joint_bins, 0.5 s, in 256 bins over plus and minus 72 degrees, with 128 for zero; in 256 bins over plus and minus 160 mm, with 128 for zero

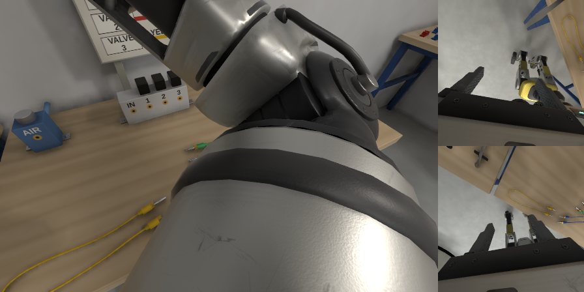R joints 124 7 -94 79 123 -96 72, 398 31 320, 1 0 -100, 2 -100 0, 74. L joints 25 123 23 129 -33 102 -135, 199 278 351, 0 0 -100, 0 -100 0, 110. Torso joints 417. Base. Head -69 49. Camera 68 -73 437, 24 -62 -75, -93 -36 0

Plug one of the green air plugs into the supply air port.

125 171 124 182 113 141 118 60 128 128 128 128 128 128 128 255 127 128 128 128 128 128
